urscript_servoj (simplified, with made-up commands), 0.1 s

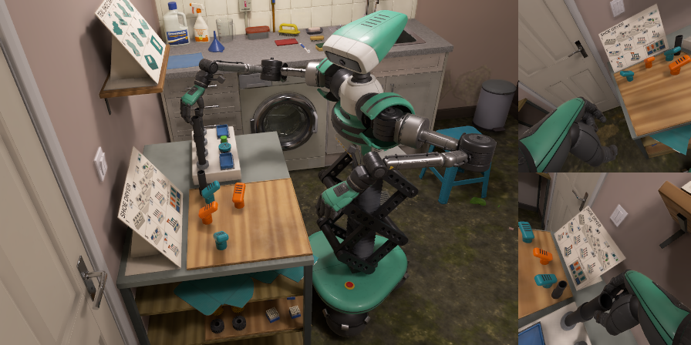R joints 92 43 -65 73 82 -70 0, 652 -218 292, 3 5 -100, 88 46 5, 22, tips 16 29 124, 18 68 126, 4 63 125, -12 59 122, -28 61 109. L joints 94 124 -81 130 101 -56 10, 336 421 231, 1 -20 -98, -100 -3 0, 29, tips 15 -16 125, 15 -77 126, 7 -44 74, -10 -41 66, -21 -39 59. Torso joints 260. Base. Camera 766 1347 1118, -18 -79 -58, -96 27 -6
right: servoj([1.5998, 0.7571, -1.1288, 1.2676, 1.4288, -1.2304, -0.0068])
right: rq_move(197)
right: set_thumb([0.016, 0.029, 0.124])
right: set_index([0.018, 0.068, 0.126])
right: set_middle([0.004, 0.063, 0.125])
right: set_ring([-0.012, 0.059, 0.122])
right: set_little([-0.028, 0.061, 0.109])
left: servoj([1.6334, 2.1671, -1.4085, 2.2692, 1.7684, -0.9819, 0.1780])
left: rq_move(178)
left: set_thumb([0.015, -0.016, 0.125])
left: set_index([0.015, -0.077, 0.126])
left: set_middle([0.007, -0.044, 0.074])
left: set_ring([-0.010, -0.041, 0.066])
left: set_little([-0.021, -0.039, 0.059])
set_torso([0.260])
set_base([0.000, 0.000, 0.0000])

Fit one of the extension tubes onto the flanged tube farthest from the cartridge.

right: servoj([1.6090, 0.7667, -1.1648, 1.2717, 1.4460, -1.2060, -0.0049])
right: rq_move(237)
right: set_thumb([0.020, 0.065, 0.107])
right: set_index([0.020, 0.042, 0.116])
right: set_middle([0.004, 0.052, 0.121])
left: servoj([1.6335, 2.1651, -1.4059, 2.2687, 1.7685, -0.9840, 0.1802])
left: rq_move(177)
left: set_little([-0.022, -0.039, 0.059])
set_base([0.000, 0.000, -0.0006])
